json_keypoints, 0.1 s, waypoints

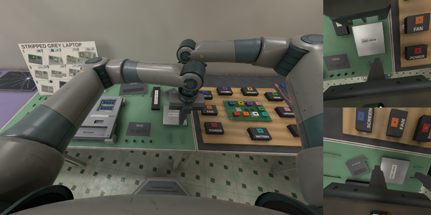R 589 -85 77, 0 0 -100, -100 0 0, 0. L 429 -83 79, 0 1 -100, 0 -100 -1, 0. Base. Camera 132 1 558, 62 2 -78, 3 -100 0
{"right": {"points": [589.2, -85.1, 196.7, 599.2, -85.2, 76.7, 579.2, -85.3, 76.7]}, "left": {"points": [429.1, -83.6, 199.0, 428.9, -92.9, 78.9, 428.9, -72.9, 79.1]}, "base": [0.0, 0.0, 0.000]}

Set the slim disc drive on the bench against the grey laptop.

{"right": {"points": [589.0, -85.4, 196.0, 599.1, -85.4, 76.1, 579.1, -85.5, 76.0]}, "left": {"points": [428.8, -84.7, 195.8, 428.4, -94.8, 75.8, 428.6, -74.8, 75.8]}, "base": [-0.2, -0.6, 0.000]}
